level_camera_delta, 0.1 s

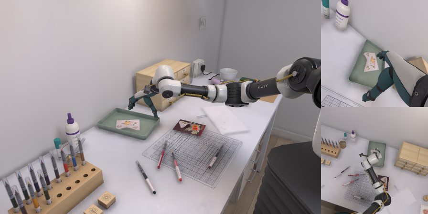R -80 533 941, 0 100 1, -86 -1 52, 96, tips 15 -24 116, 21 118 117, 4 118 118, -12 118 115, -28 115 94. Camera 648, 0 47 88, 100 0 0

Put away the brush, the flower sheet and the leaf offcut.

done
